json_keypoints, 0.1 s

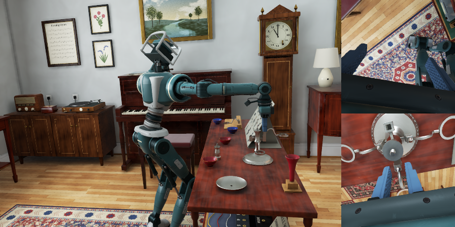R 189 -757 176, 1 0 -100, 69 72 1, 26. L 299 379 244, 0 -1 -100, -6 -100 1, 110. Base. Camera -972 -1721 592, 52 83 -21, 84 -54 -6
{"right": {"points": [188.2, -757.4, 295.6, 173.3, -773.7, 175.4, 205.2, -740.6, 175.8]}, "left": {"points": [299.3, 380.5, 364.0, 295.0, 314.3, 244.7, 302.6, 444.1, 243.3]}, "base": [0.0, 0.0, 0.000]}

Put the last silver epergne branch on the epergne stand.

{"right": {"points": [189.6, -755.4, 331.7, 174.9, -772.0, 211.5, 206.3, -738.4, 211.8]}, "left": {"points": [299.3, 380.6, 363.9, 295.1, 314.5, 244.6, 302.6, 444.2, 243.3]}}
